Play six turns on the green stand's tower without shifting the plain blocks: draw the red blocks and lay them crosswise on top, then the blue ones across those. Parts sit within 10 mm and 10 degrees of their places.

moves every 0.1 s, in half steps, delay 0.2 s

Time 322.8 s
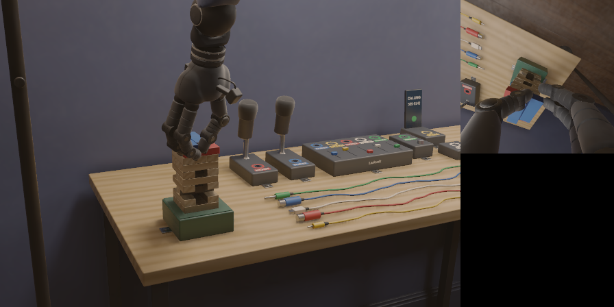C518 R486585512486596524427507432016t500479676i515512675m485522679e593448509

R502496498498500500500t500495500i500507501m500504500
Rt500496500i500508502m500501500
Ri500507502
Ri500506502
hold
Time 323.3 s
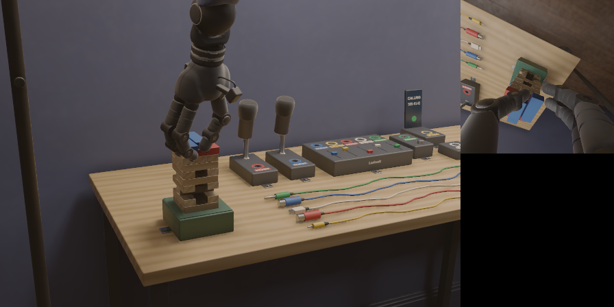C518 R486585513487596523427506432026t500474677i515521677m485525679e593449509

hold
R508494491502494500500
R513492484502488500500
R523492484500478500500
R534494490500470500500
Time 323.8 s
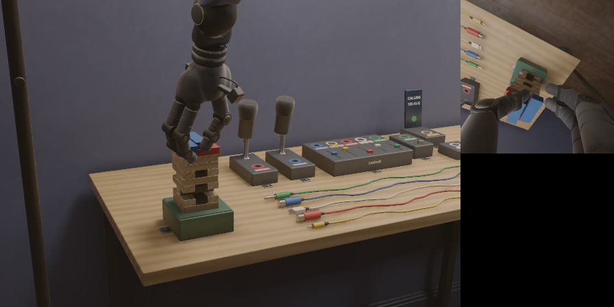C518 R488584510485596523432507427028t500474677i515524678m485525679e594448509

R542498502500466500500e551506520
R543502512500464498500e553506520
R539506518500464498500e551512522
R539510520500464498500e549514521
R536512523500464498500e545512519
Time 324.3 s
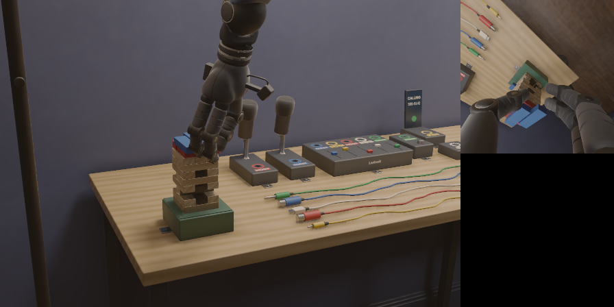C518 R497585512480596517457507410028t500474677i515524678m485525679e609448514

R532512526500464500500
R527516529500464500500
R524518535500466500500
R517520538502466500500
R513520539502464500500
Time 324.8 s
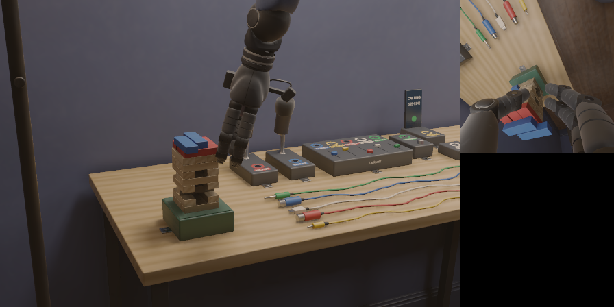C518 R505591520476597509490507401028t500474677i515524678m485525679e621451518

R509522538500464500500
R503522539500464500500e496518511
R499524538502464500500e486518510
R495524538502466502500e483522513
R491524537500466502500
